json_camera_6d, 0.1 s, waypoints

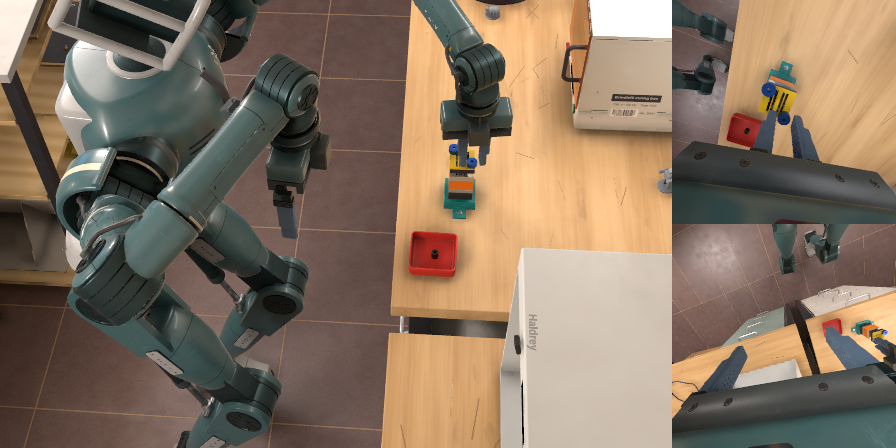R -49 -39 1388, 4 60 80, 20 -79 59, 110. L 231 -112 1737, 5 61 79, 100 -6 -2, 22. Base. Camera 1448, -4 -61 -79
{"right": {"position": [-0.049, -0.039, 1.388], "rotation": [-0.979, -0.132, 0.155, 0.199, -0.785, 0.586], "gripper": 0.110}, "left": {"position": [0.231, -0.112, 1.737], "rotation": [-0.039, -0.793, 0.608, 0.998, -0.061, -0.015], "gripper": 0.022}, "base": [0.000, 0.000, 0.000]}

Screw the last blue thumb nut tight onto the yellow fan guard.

{"right": {"position": [-0.049, -0.039, 1.388], "rotation": [-0.979, -0.132, 0.155, 0.199, -0.785, 0.586], "gripper": 0.110}, "left": {"position": [0.231, -0.112, 1.737], "rotation": [0.022, -0.795, 0.607, 0.999, -0.009, -0.049], "gripper": 0.012}, "base": [-0.001, 0.000, 0.000]}
